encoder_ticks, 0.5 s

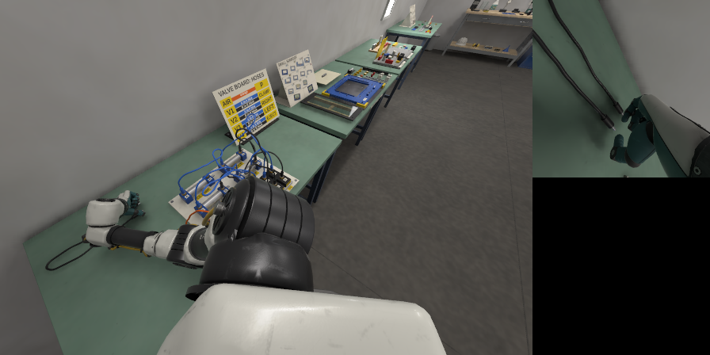R joints 31 9 57 -31 -66 27, 555 -429 22, -23 -37 -90, 86 -52 -1, 14, tips 17 26 106, 17 66 108, 6 43 74, -10 40 66, -21 39 60. Torso joints 440. Base. Head -85 49. Camera 0 -82 680, 6 -65 -76, -100 -9 0
2401,2152,2696,1693,1298,2352,14,17,26,106,17,66,108,6,43,74,-10,40,66,-21,39,60,440,0,0,2048,1082,2604

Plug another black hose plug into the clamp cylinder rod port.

2419,2132,2660,1678,1317,2379,13,17,27,106,17,66,107,6,43,74,-10,40,66,-21,39,60,440,0,0,2048,1082,2604
